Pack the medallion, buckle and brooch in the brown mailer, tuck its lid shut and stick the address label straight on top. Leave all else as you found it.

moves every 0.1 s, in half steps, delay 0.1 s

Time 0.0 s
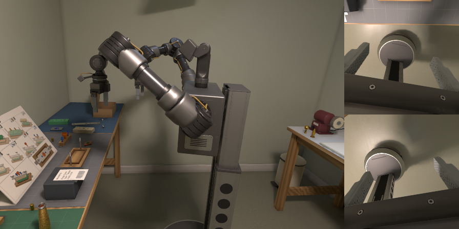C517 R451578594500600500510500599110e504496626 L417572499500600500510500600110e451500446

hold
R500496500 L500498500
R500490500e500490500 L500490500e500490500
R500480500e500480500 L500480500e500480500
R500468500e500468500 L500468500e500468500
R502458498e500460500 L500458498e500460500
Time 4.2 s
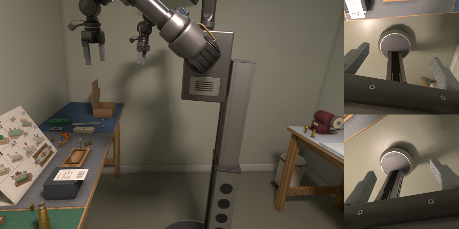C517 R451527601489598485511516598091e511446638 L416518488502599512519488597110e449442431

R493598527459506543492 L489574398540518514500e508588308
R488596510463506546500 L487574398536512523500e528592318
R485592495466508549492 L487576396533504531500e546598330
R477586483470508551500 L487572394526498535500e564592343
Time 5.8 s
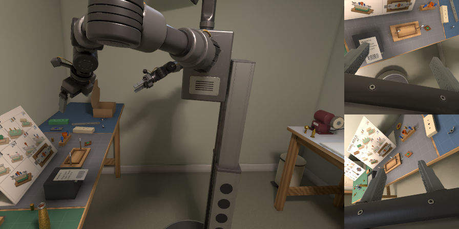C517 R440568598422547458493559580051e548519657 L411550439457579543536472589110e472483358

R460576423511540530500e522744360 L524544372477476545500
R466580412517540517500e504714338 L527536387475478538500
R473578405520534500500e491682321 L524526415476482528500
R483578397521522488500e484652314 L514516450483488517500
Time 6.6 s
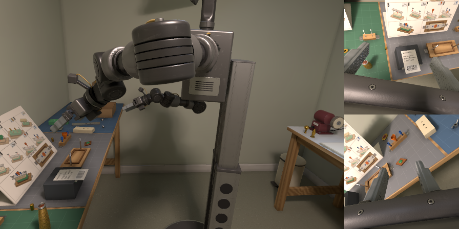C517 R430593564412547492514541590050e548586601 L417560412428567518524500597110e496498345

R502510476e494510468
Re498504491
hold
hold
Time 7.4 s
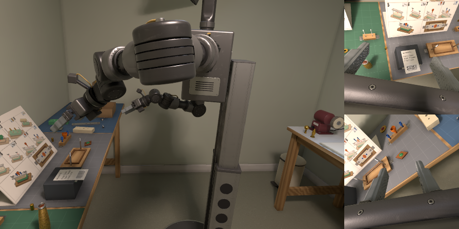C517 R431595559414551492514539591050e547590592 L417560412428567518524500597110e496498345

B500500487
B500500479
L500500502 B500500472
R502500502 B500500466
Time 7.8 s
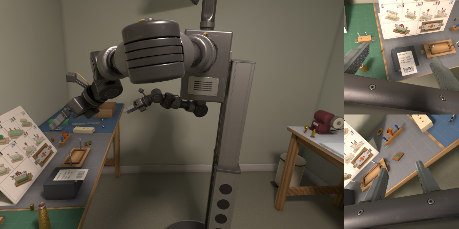C517 R433595564414551495518539590050e550590592 L413560418429567521528500596110e491498347

L499500504 B500500461
B500500454
B500500448
R500500502 B500500442
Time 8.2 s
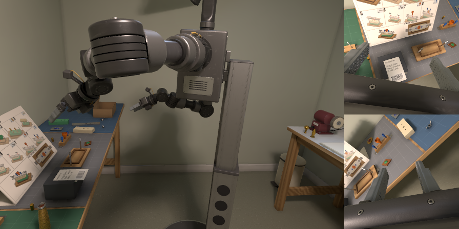C517 R442595578414550506528539588050e560590592 L405560435432567529539500592110e475497354

B500500438
B500500433
R502500502500502500500 L500500502 B500500429
B500500423
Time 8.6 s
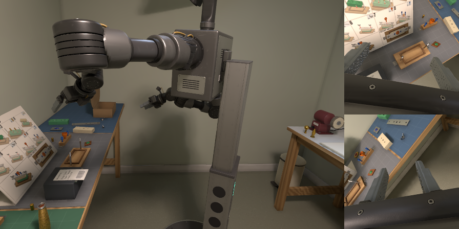C517 R458595596416550521544539581050e576590588 L396560462438567541555500583110e451497369

R502500500 B500500421
B500500418
B500500415
B500500412
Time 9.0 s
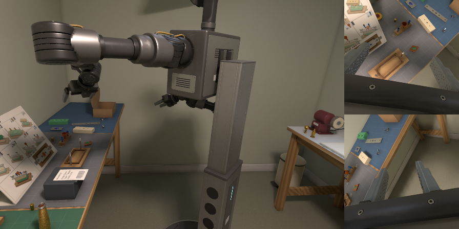C517 R483595614424551540562539569050e595590579 L391560498449567554573500569110e424497394

L502498502 B500500411
B500500411
B500500409
R502500500 B500500410
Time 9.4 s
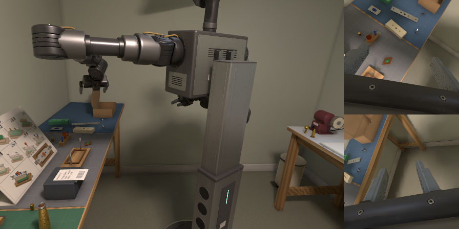C517 R514595627436551558577539551050e614590565 L396560538464567565588500548110e402497429

B500500410
B500500410
B500500412
B500500415
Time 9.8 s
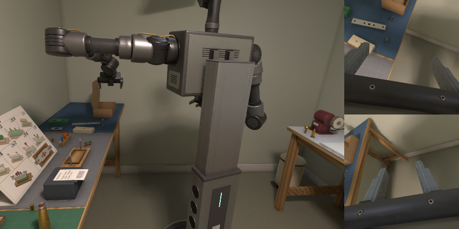C517 R548595631453551572587539530050e629590546 L412560575482567572597500524110e389497469

B500500417
B500500419
L500500498 B500500424
R500500500 B500500428
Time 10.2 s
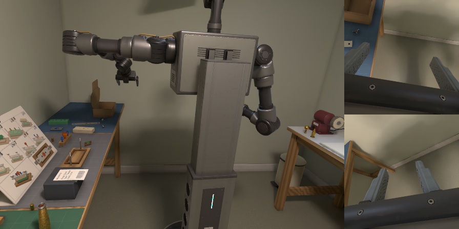C517 R579595628471551581592539509050e638590525 L433560605499567574600500501110e387497507

B500500432
B500500438
L498498498 B500500443
R498498500 B500500448
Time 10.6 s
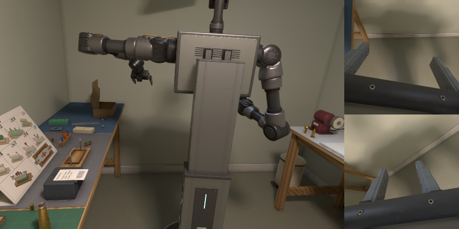C517 R603595620487551585592539491050e641590507 L456560625513567573598500482110e392497539

B500500454
B500500460
L498500500 B500500466
B500500473
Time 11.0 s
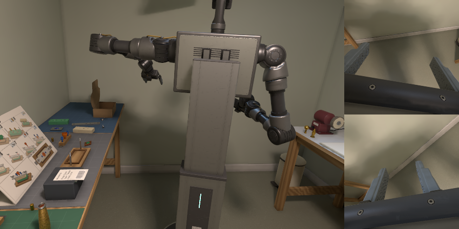C517 R618595612498551586590539479050e641590495 L472559636522567571595500470110e398497559

B500500480
R498500502 L498500498 B500500487
R498500502500498500500 L496500497 B500500493
B502500501
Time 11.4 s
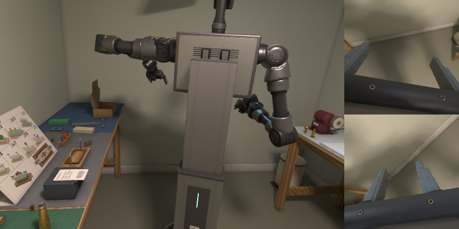C517 R624595608503551586589539475050e641590489 L479560639526567569594500465110e402497569

B507500508
B514500516
L501502504 B522500524
R499502506 B529501533
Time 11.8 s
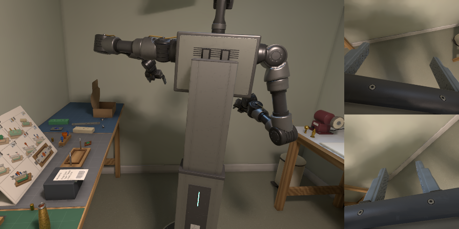C517 R621595615499550586590539479050e643590498 L475559641524567571595500468110e401498568

L499504506 B536501540
R497502504 B542502546
B548502551
B553503558
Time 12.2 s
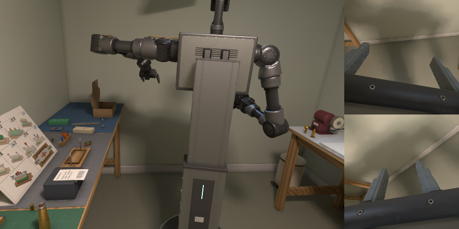C517 R610595636489550586591539488050e645590517 L462560646516567573598500479110e397498566

B559503564
L498502502 B563504569
B566504571
R496498501 L496500499500498500500 B570505577
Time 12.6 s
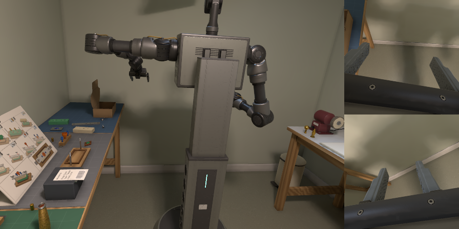C517 R586595670474550582592539506050e643590557 L440559652502567574600500497110e391498561

B572505578
B575506582
B576506582
B578506584
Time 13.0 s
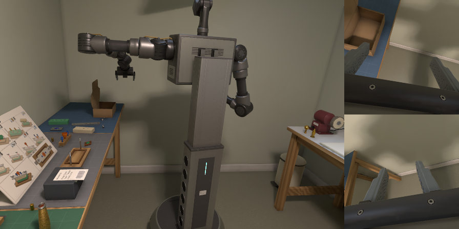C517 R549595703456550574588539526050e630590606 L411559653485567573598500521110e384498553

R498500500 B578506582
B576506582
B575506582
B573506578
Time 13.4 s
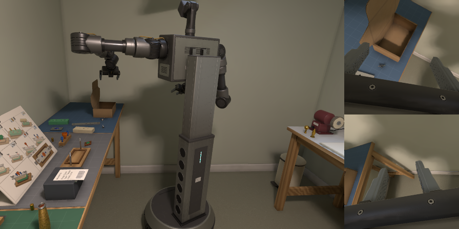C517 R504595730439551561580539546050e605590654 L381560647468567567590500543110e379498544

B572506576
B566505571
B563505567
B559504562
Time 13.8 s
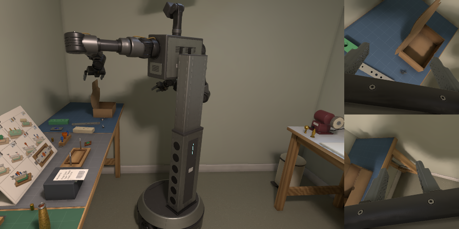C517 R458595743428551547568539563050e573590692 L356560636454567558579500562110e377498534

B554504557
B548503551
B543503545
R504498499 L502500500 B536502536
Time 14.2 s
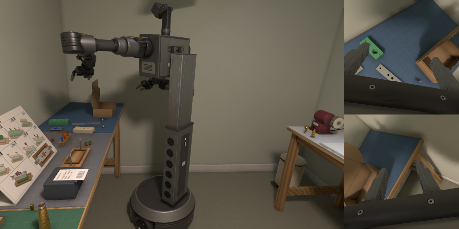C517 R422595746421551534556539573050e542590716 L339560624445567550567500574110e376498527

B529502530
R506498499 B523501522
L504496499 B516501515
R504500501 L504496503500502500500 B508501507
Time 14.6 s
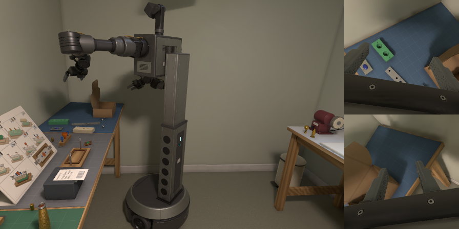C517 R403595745418551528550539577050e523590727 L331560617441567545561500579110e376498523

hold
hold
hold
L500500498
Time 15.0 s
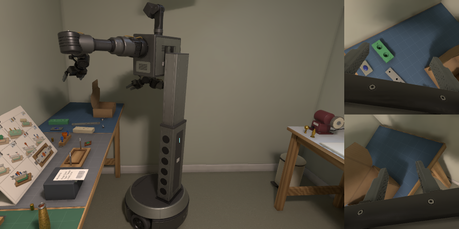C517 R402595746418550527550539578050e521590728 L330559617441567545561500579110e375497523

hold
hold
hold
hold
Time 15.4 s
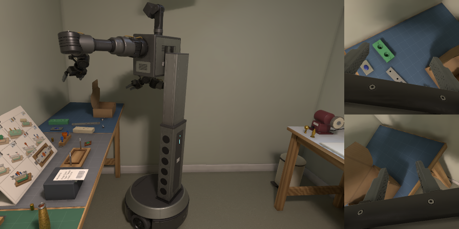C517 R401595745418551527549539578050e521590728 L330560616441567545561500579110e376498522

hold
L484526509494498509500 B500500500
L466556516487494516494
L451594521479484523500
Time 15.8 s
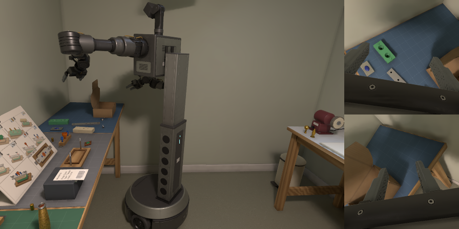C517 R402595745418550527549539578050e521590728 L329562617439566543560503580110e375498523

L444614518477476526490
L448628504473462523500e413566616
L456620488476454518497e429580619
L469590482484458511500e456590591
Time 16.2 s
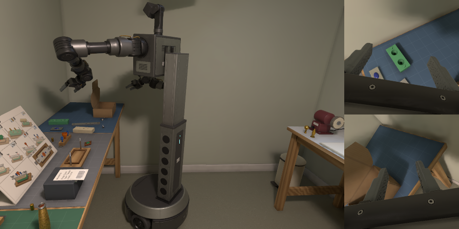C517 R401595745418551527549539578050e521589728 L318586619422561517539526588097e357509546

L479558480491466506500e490610553
L485536473493472503500e517618530
L483532470493472503500e528630526
L482532468494472501497e544634525
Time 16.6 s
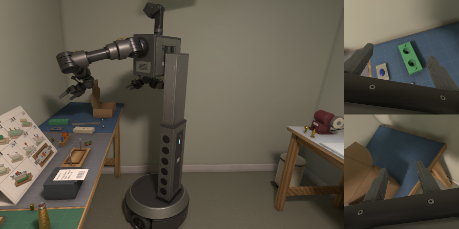C517 R402595745418551527549539578050e521590728 L315594616419559500523531592097e356524553

L482530466496470501500e559634521
L483528460496470499500e566624515
L484526454496470499500
L485524450498468500500
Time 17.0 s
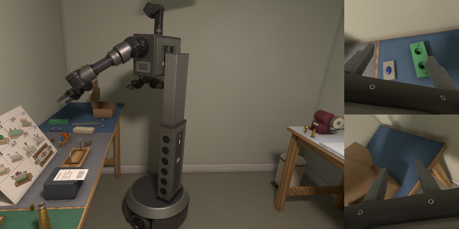C517 R401595745418551527549539578050e521590728 L311600610421559484506533594094e366548556

L478526435498456500500e553566508
L471528415500446498495e550556505
L469526394503438494500e540544505
L471520385505438495493e525528509
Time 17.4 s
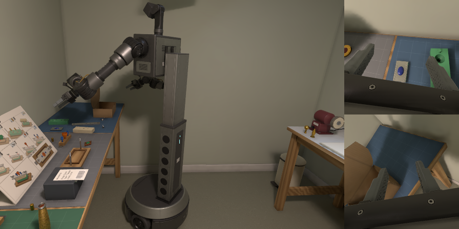C517 R402595745418551527549539578050e521590729 L307605597430560462479534592094e376561558

L474514379509438496500
L477510376511438498500
L481508372515440497500
L486508371517440497500
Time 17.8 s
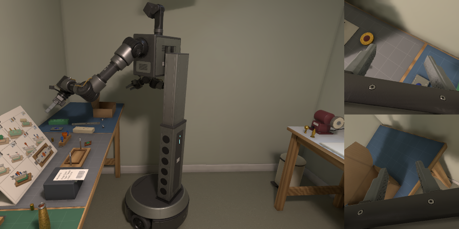C517 R402595745418551527549539578050e521590729 L302608574453565441445530578087e379565559

L493508375523442498500
L498510380526442501500
L505514389530444502500e490484488
L507520396532446502500
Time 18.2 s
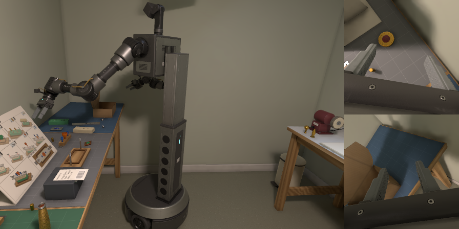C517 R402595745418551527549539578050e521590728 L301610550477575438420521556087e379564557

L511526410536450503500
L514532425540452503500
L514536446544456506500
L513536462543458508500
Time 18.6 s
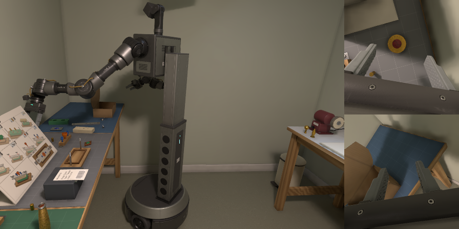C517 R402595745418551527549539578050e521590729 L303616534495589454405510530087e377561554

L508532477537468509500
L505522487527476507500
L503514494516488503500
hold
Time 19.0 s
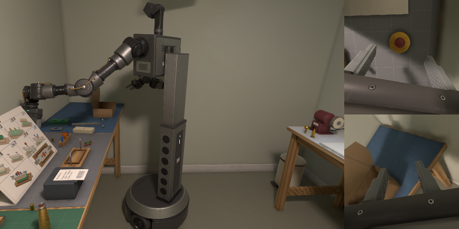C517 R402595745418551527549539578050e521590729 L305621530498597474401500511087e377559553

L500500500502500500500
L500498500
hold
hold
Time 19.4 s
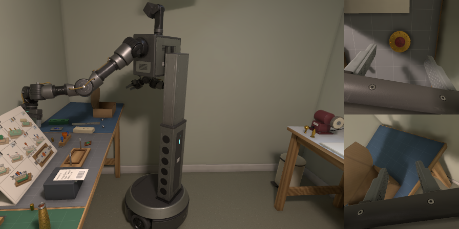C517 R402595745418551527549539578050e521590728 L305622530498597476401500510087e376559553

L503524496500500500495
L503550494500500500489
L504570491
L500570488500500502490
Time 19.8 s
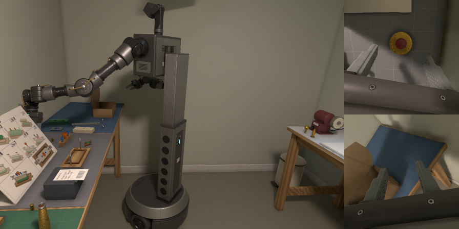C517 R402595745418551527549539578050e521590728 L305628529498597476401500510076e377559552

L498562487
L498552489
L500542492
L499532494
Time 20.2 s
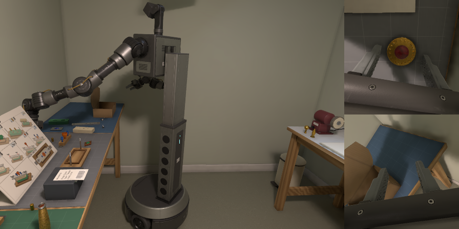C517 R402595745418551527549539578050e521590728 L305640527497597476401500510072e374557553

L499518496
hold
hold
L502498500500500500460
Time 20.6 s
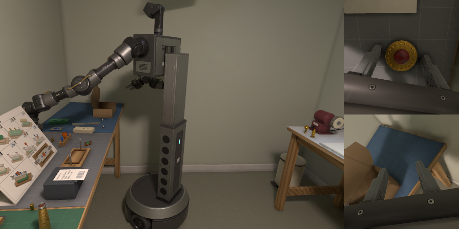C517 R402595745418551527549539578050e521590728 L305643526497597476401500510072e373556554

L502500500500500500460
L500500500500500500460
L500500500500500500460
L500500500500500500490
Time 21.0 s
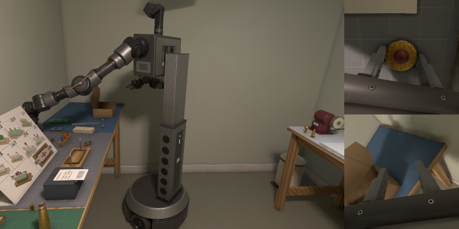C517 R402595745418550527549539578050e521590728 L305642526497597476401500510055e373556554

L500500500500500500490
L500500500500500500490
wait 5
Le509516508
Le517530515
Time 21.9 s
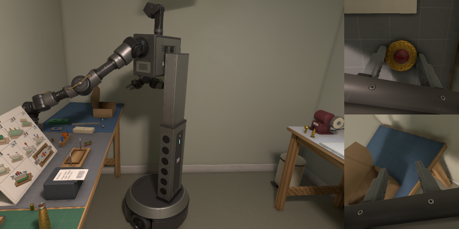C517 R402595745418551527549539578050e521590728 L305642526497597476401500510055e373556554

Le520538522
L502500498498500500500e516532525
Le509526526
Le503518529
